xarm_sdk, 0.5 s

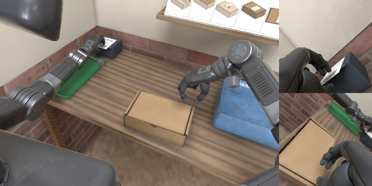R 517 -252 142, 0 0 -100, 10 100 0, 24, tips 15 27 124, 23 66 125, 6 66 125, -10 40 66, -22 39 60. L 843 240 79, 77 6 -63, -63 10 -77, 24, tips 15 -27 124, 24 -66 126, 6 -66 125, -10 -40 66, -21 -39 59. Base. Camera -12 -194 614, 72 17 -68, 27 -96 4
right.set_servo_cartesian([516.8, -252.4, 142.4, 179.8, 0.0, 174.4])
right.set_gripper_position(212)
right.move_thumb(14.9, 27.4, 124.3)
right.move_index(23.3, 66.3, 125.4)
right.move_middle(6.2, 66.2, 125.2)
right.move_ring(-10.1, 40.4, 66.0)
right.move_little(-21.7, 39.2, 59.7)
left.set_servo_cartesian([842.6, 240.3, 79.3, -129.6, 6.6, -91.2])
left.set_gripper_position(212)
left.move_thumb(15.0, -27.3, 124.3)
left.move_index(23.8, -66.1, 125.6)
left.move_middle(6.0, -66.4, 125.2)
left.move_ring(-9.8, -40.1, 66.3)
left.move_little(-21.3, -38.8, 59.3)
base.move(0.0, 0.0, 0.0)

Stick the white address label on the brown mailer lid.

right.move_thumb(15.3, 27.3, 124.0)
right.move_index(23.5, 66.7, 125.3)
right.move_middle(6.2, 66.3, 125.5)
right.move_ring(-10.1, 40.5, 66.4)
right.move_little(-21.3, 39.2, 60.1)
left.set_servo_cartesian([842.7, 240.1, 79.3, -129.6, 6.6, -91.2])
left.set_gripper_position(53)
left.move_thumb(15.1, -35.6, 124.3)
left.move_index(23.9, -54.3, 125.7)
left.move_middle(6.0, -56.8, 125.3)
left.move_ring(-9.9, -40.2, 66.5)
left.move_little(-20.9, -38.8, 59.6)
